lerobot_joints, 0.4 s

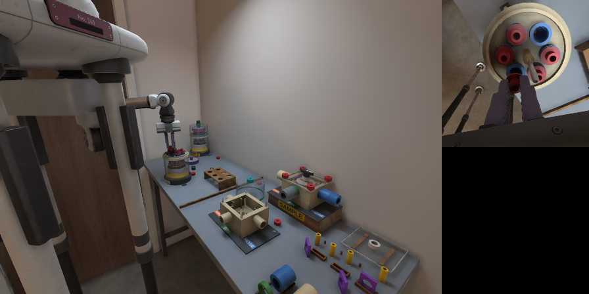R joints -50 97 76 136 75 94 68, 545 -104 200, 0 0 -100, 42 -91 0, 14. Torso joints 672. Base. Camera -359 -486 491, 94 13 -31, 13 -99 -2
{"j1.pos": -50.3, "j2.pos": 97.3, "j3.pos": 75.9, "j4.pos": 136.1, "j5.pos": 74.8, "j6.pos": 94.4, "j7.pos": 67.8, "grip.pos": 13, "t1.pos": 672.2, "forward.pos": 0.0, "left.pos": 0.0, "turn_left.pos": 0.0}

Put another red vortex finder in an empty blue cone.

{"j1.pos": -50.2, "j2.pos": 97.0, "j3.pos": 77.0, "j4.pos": 136.5, "j5.pos": 75.7, "j6.pos": 93.8, "j7.pos": 66.9, "grip.pos": 9, "t1.pos": 672.2, "forward.pos": 0.0, "left.pos": 0.0, "turn_left.pos": 0.0}
